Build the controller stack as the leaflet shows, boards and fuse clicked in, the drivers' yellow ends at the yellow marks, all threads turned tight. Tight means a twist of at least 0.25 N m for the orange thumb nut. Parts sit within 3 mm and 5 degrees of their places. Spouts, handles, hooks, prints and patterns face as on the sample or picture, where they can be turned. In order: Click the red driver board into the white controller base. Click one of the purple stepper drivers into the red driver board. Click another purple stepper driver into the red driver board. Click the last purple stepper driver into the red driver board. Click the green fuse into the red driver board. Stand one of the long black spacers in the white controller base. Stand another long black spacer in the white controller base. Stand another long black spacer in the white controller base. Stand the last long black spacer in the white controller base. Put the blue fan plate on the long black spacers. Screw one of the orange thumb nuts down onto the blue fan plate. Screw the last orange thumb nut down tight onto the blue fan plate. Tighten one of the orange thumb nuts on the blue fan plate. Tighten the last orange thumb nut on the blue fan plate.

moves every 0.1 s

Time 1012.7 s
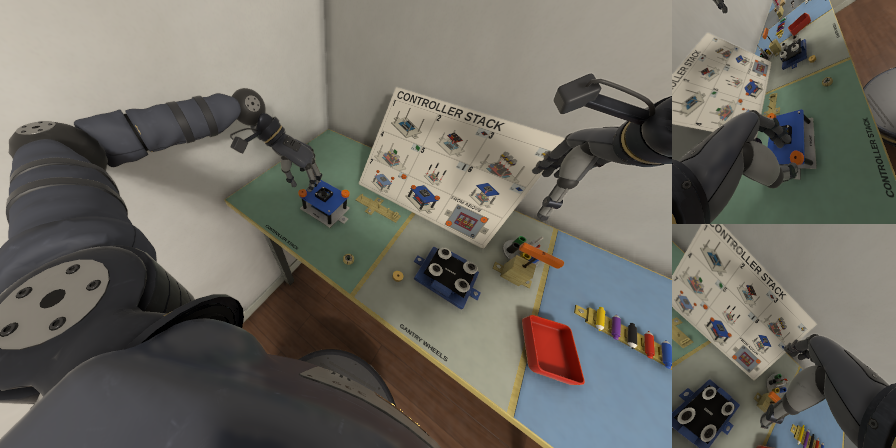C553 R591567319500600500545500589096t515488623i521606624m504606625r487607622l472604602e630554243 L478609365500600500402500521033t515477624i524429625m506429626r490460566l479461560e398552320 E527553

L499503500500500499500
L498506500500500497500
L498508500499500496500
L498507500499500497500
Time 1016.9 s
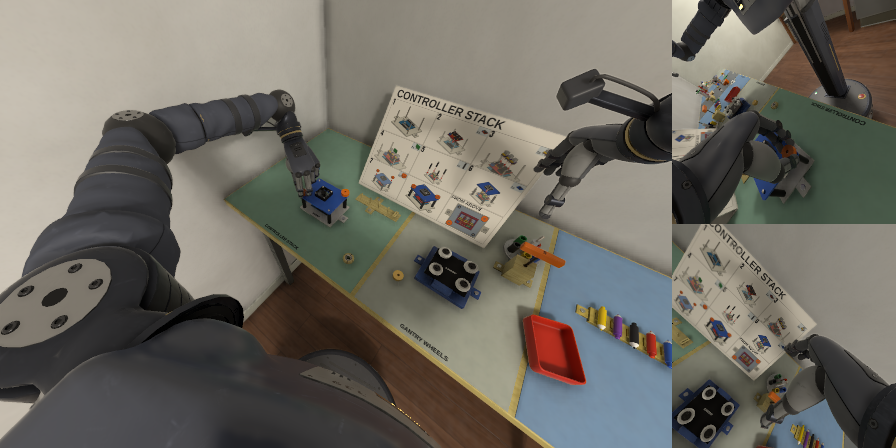C553 R591566319500600500545500589096t515488623i521606624m504606625r487607622l472604602e630553244 L477615366504600492453509588012t523467623i527439625m507441625r490457556l478458551e418555334 E527553

Lt488464482m499517491
L501499500m501520489
L500499499500501500500t488465482m500518490
Lm501520488
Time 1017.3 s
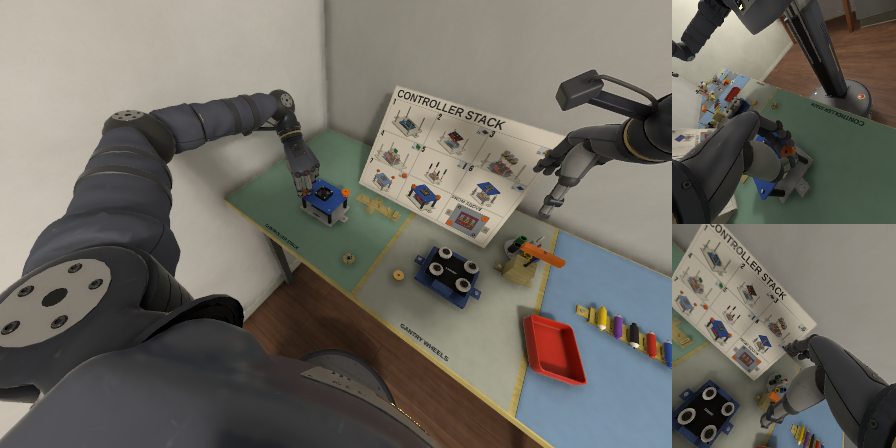C553 R591566319500600500545500589096t515488623i521606624m504606625r487607622l472604602e630553244 L477615366504600492453509588011t521466624i527440625m505441626r490457556l478458551e418555334 E527553

L500500500500502500500m500518490
R500499499 L501500500500509500500
L500500499500516500500t488464481m499517491
L500500499500519500500
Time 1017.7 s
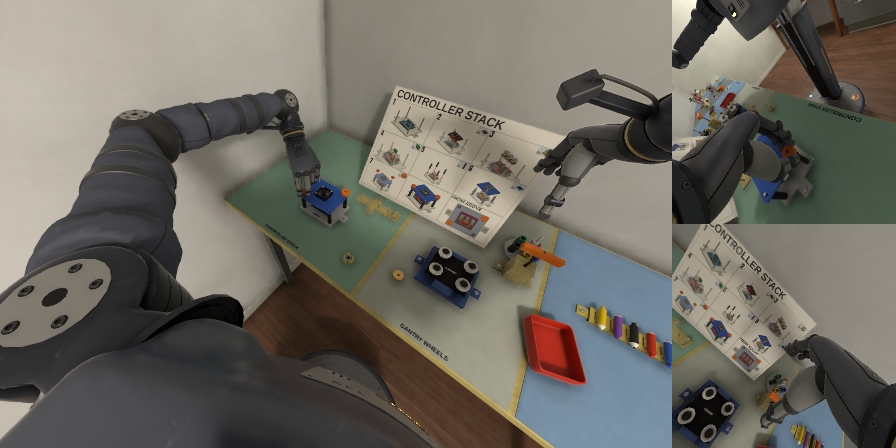C553 R591566319500600500545500589096t515488623i521606624m504606625r487607622l472604602e630553244 L478615366504600492459509591012t523467624i528440625m508441625r490457556l478458551e421555336 E527553

L500500500500518500500
L503499501500511500500i494516493m497521489
L504499501500505500500
R503501500 Lt491467482i497507497m496524487
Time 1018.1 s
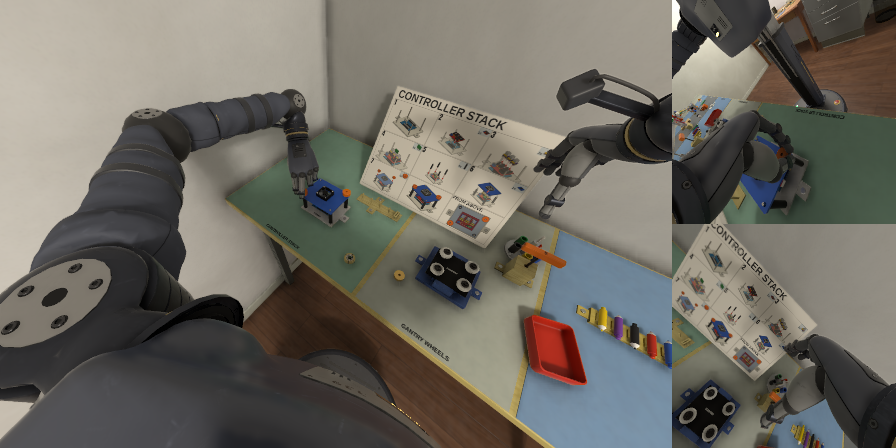C553 R591566319500600500545500589096t515488623i521606624m504606625r487607622l472604602e631553244 L476615365501600491478509597004t515463623i522452621m512437626r490457556l478458551e425556337 E527553

L511498501t505467482i499505497m493523488
hold
hold
L503500500500500500500t504466482i499506498m495526488 B500500500
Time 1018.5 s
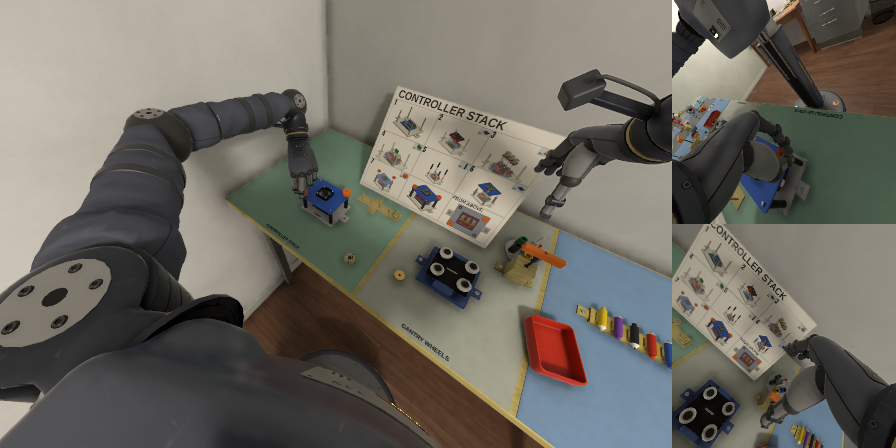C553 R591566318500600500545500589096t515488623i521606624m504606625r487607622l472604602e631553244 L476615366501600491479509597003t517462622i522453620m511436627r490457556l478458551e426556337 E527553

hold
hold
R502501500 L506499503t503470483i497512495m499526487
hold
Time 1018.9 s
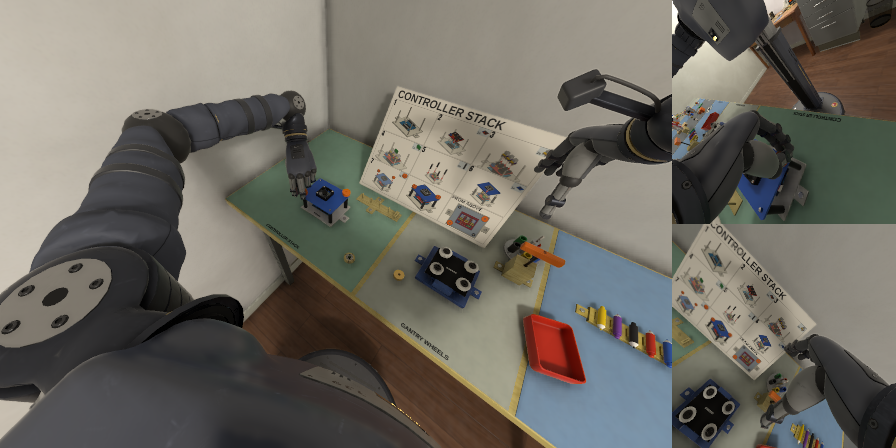C553 R591566319500600500545500589096t515488623i521606624m504606625r487607622l472604602e631553244 L474615365500600490480510597000t517455621i523448623m504440626r490457556l478458551e425556338 E527553

Lt503473484i497516493
Lm498523488
Lt502476485m497522488
Lt501484490i504513494m499517491r500501501l500501501
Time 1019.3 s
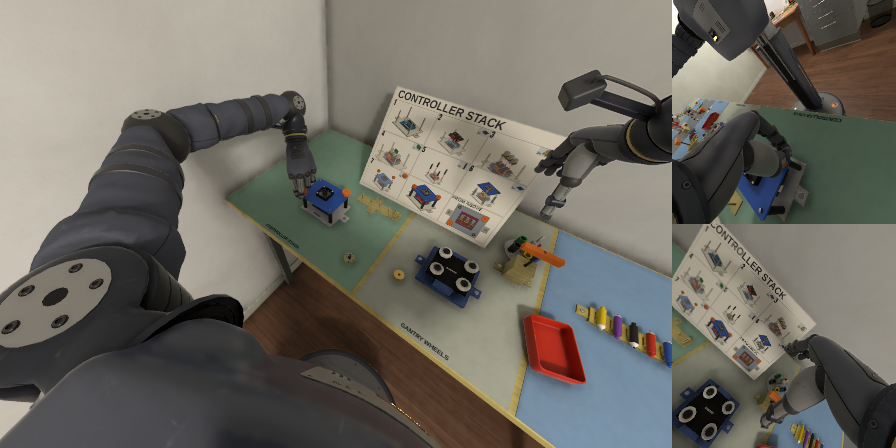C553 R591566318500600500545500589096t515488623i521606624m504606625r487607622l472604602e631553244 L474615365500599490480510597000t518452620i517444625m506442626r490457556l478458551e424556338 E527553

Lt499505500i505500499m500502497r500502503l501501504
Lt497525503i505485501m499490499r500504507l501502507
Lt495529504i502482502m497487500r500502508l500501505
Lt493534505i501486502m498488500l500501502
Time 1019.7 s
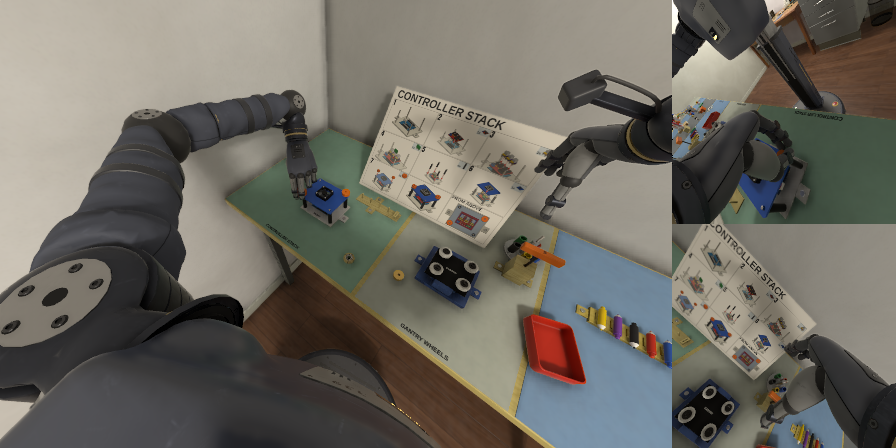C553 R591566318500600500545500589096t515488623i521606624m504606625r487607622l472604602e630553244 L475615365501600491479509597017t519465621i523433626m507434625r490460562l479460557e424556337 E527553

Lt494523503r500499503l500500502
R500500500 L500500500t499504501i500499500m500499500r500500502
Lt500496500i500501499
R499499500 Lt501493500l500500501
